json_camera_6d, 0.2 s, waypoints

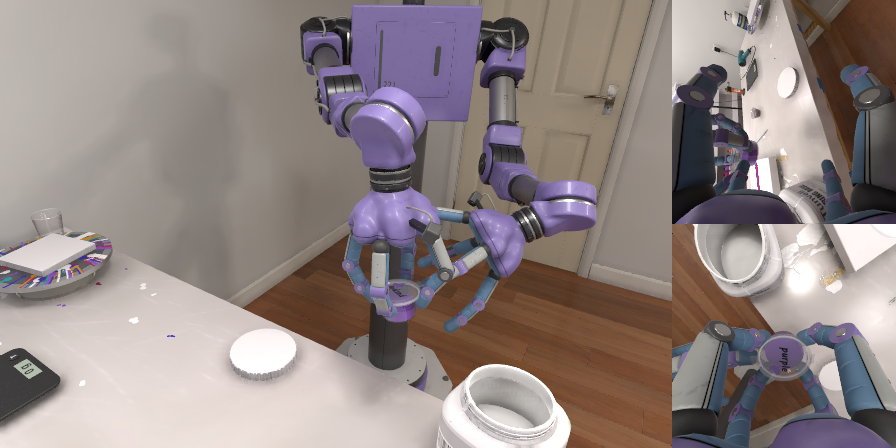R 97 115 710, 10 94 34, -91 -6 42, 55, tips 0 -38 176, 37 0 176, 0 37 176, -36 1 175. L 165 88 829, -87 44 20, 19 -7 98, 195, tips 0 110 179, 110 0 179, -5 -107 180, -110 0 179. Camera 637, 1 -90 -43
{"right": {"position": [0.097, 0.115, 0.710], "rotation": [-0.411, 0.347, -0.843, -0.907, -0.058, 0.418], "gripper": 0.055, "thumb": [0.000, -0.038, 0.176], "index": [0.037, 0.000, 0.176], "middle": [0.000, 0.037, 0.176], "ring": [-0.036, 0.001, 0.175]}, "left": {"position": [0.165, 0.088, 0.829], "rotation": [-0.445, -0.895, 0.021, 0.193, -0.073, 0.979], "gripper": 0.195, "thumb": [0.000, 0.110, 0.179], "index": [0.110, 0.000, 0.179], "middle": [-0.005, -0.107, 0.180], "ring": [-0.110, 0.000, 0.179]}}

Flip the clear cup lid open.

{"right": {"position": [0.097, 0.116, 0.712], "rotation": [-0.412, 0.347, -0.843, -0.907, -0.062, 0.417], "gripper": 0.040, "thumb": [0.000, -0.021, 0.168], "index": [0.010, 0.002, 0.163], "middle": [0.000, 0.009, 0.162], "ring": [-0.010, 0.001, 0.163]}, "left": {"position": [0.161, 0.075, 0.823], "rotation": [-0.439, -0.898, 0.033, 0.194, -0.060, 0.979], "gripper": 0.195, "thumb": [0.000, 0.110, 0.179], "index": [0.110, 0.000, 0.179], "middle": [0.000, -0.110, 0.179], "ring": [-0.110, 0.000, 0.179]}}
